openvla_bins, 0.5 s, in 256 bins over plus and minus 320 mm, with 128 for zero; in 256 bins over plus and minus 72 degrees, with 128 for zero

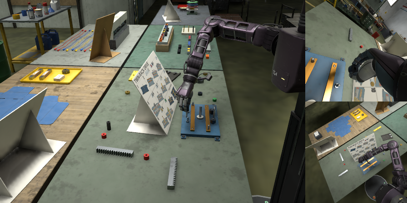R 152 28 1290, 1 89 46, -55 39 -74, 19, tips 13 24 104, 20 55 105, 5 55 105, -9 35 47, -18 35 43. Base. Camera 739, -2 -89 -46

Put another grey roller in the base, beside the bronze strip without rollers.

137 114 167 129 154 141 13 128 126 129 128 129 129 128 129 128 128 128 128 128 128 128 128 128 128
